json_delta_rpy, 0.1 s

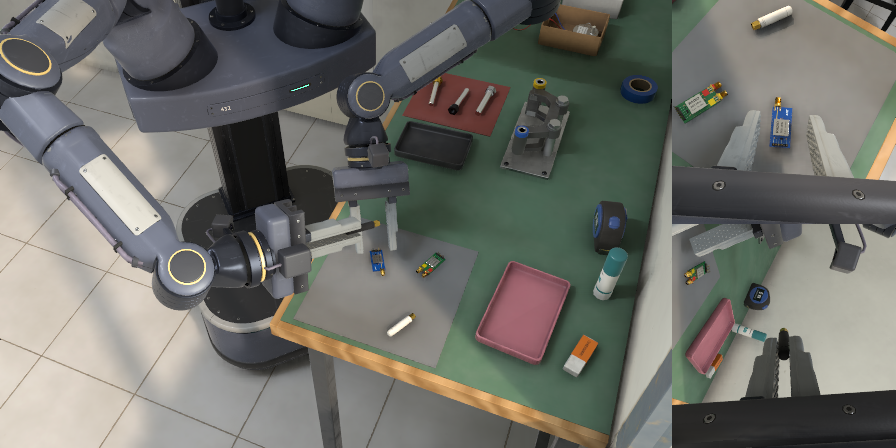R 591 -11 174, -9 98 -20, -36 16 92, 9. L 522 56 36, 60 -18 -78, -29 -96 0, 40. Camera 1129 -208 863, -62 20 -76, 37 93 -5

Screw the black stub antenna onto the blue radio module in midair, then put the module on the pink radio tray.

{"right": {"grip": 0.00}, "left": {"position": {"x": 0.9, "y": 0.2, "z": -1.9}}}
